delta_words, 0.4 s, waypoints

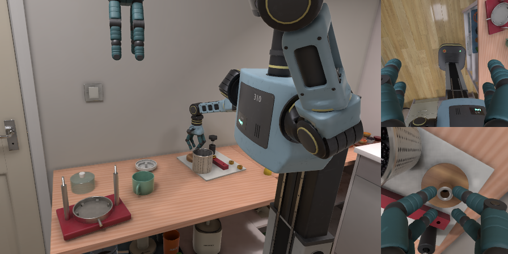R 56 601 1428, 0 100 0, -86 0 51, 19, tips 19 -17 131, 19 18 131, -19 18 131, -19 -18 131. L -117 34 532, 0 100 0, -24 0 97, 112, tips 19 66 131, 19 -66 131, -19 -66 131, -19 66 131. Base. Camera 1490, 2 32 95, 100 -5 0

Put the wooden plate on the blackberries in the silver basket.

R left 1 down 43 away 1 tipaway 0 close 1t500500500i500500500m500500500r500500500 L right 0 tipaway 0 B500500500
